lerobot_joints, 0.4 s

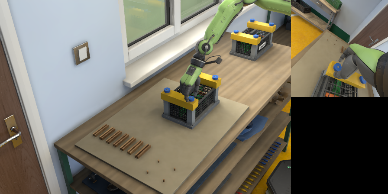R joints -55 129 76 10 133, 572 -501 176, 0 0 -100, 100 -8 0, 24, tips 15 19 124, 15 74 125, 7 43 74, -10 40 66. Torso joints 756. Base. Camera 1661 199 1037, -62 -55 -55, -64 77 -6
{"j1.pos": -55.2, "j2.pos": 129.2, "j3.pos": 76.2, "j4.pos": 10.3, "j5.pos": 132.7, "grip.pos": 25, "thumb_x.pos": 14.9, "thumb_y.pos": 19.4, "thumb_z.pos": 124.5, "index_x.pos": 15.4, "index_y.pos": 74.1, "index_z.pos": 125.1, "middle_x.pos": 6.6, "middle_y.pos": 43.3, "middle_z.pos": 73.7, "ring_x.pos": -10.2, "ring_y.pos": 40.4, "ring_z.pos": 66.1, "t1.pos": 755.9, "forward.pos": 0.0, "left.pos": 0.0, "turn_left.pos": 0.0}

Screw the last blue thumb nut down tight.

{"j1.pos": -50.1, "j2.pos": 128.3, "j3.pos": 71.6, "j4.pos": 23.8, "j5.pos": 122.6, "grip.pos": 25, "thumb_x.pos": 15.0, "thumb_y.pos": 19.3, "thumb_z.pos": 124.7, "index_x.pos": 15.4, "index_y.pos": 74.1, "index_z.pos": 125.1, "middle_x.pos": 6.6, "middle_y.pos": 43.3, "middle_z.pos": 73.8, "ring_x.pos": -10.3, "ring_y.pos": 39.7, "ring_z.pos": 66.0, "t1.pos": 755.9, "forward.pos": -0.1, "left.pos": 0.0, "turn_left.pos": 0.0}
